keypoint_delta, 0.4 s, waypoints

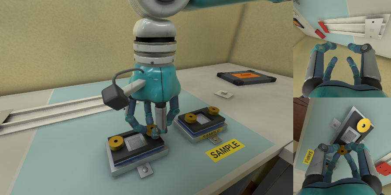R 11 171 191, 0 100 0, -25 0 97, 20, tips 0 -16 122, 17 0 122, 0 17 121, -16 0 122. L -343 39 216, 40 72 57, -39 69 -61, 41, tips 0 28 123, 27 0 123, 0 -27 123, -27 0 123. Base. Head -6 29. Camera 221, 0 48 88, 100 0 0

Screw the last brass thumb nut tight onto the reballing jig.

R500500500475500520524500482t500514492i481500489m500481489r521500488 L500500500502497503498503497t500499500i499500500m500500500r500500500 B500500500
